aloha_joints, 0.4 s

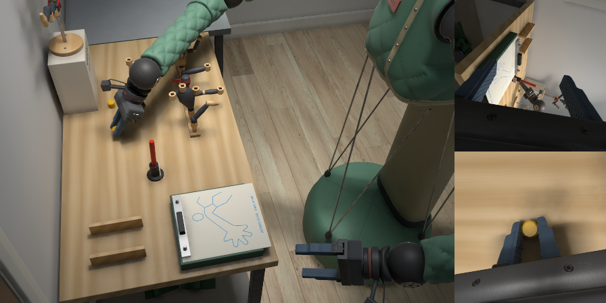R joints 62 28 -71 86 41 -68 -134, 956 -56 27, 53 10 -84, 20 -98 0, 21. L joints 5 109 -50 126 -85 -33 79, 581 546 151, 89 -37 -26, 24 -10 97, 88. Torso joints 679. Base. Camera 856 989 1071, -15 -64 -75, -98 22 1
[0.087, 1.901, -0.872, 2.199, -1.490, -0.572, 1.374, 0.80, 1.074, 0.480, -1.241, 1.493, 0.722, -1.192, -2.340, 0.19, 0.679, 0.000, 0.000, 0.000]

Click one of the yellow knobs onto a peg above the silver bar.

[0.086, 1.900, -0.872, 2.198, -1.491, -0.572, 1.375, 0.80, 1.132, 0.413, -1.234, 1.481, 0.751, -1.255, -2.338, 0.00, 0.679, 0.000, 0.000, 0.000]
